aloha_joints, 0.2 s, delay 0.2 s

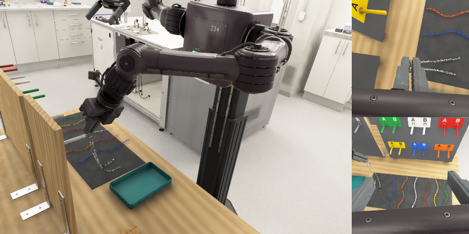R joints 95 110 -41 144 -73 19 -53, 387 -315 464, 78 18 -60, 22 -98 -2, 110. L joints 91 24 -95 85 -54 -1 -116, 589 -34 198, 28 -44 -86, -96 -11 -25, 4. Torso joints 812. Base. Camera 869 604 635, -62 -61 -49, -73 67 9
[1.588, 0.423, -1.656, 1.487, -0.949, -0.011, -2.023, 0.04, 1.658, 1.918, -0.709, 2.515, -1.275, 0.334, -0.929, 1.00, 0.812, 0.000, 0.000, 0.000]

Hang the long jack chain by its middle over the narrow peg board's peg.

[1.731, 0.455, -1.610, 1.461, -1.058, 0.105, -2.105, 0.00, 1.657, 1.918, -0.709, 2.515, -1.275, 0.333, -0.930, 1.00, 0.812, 0.000, 0.000, 0.000]
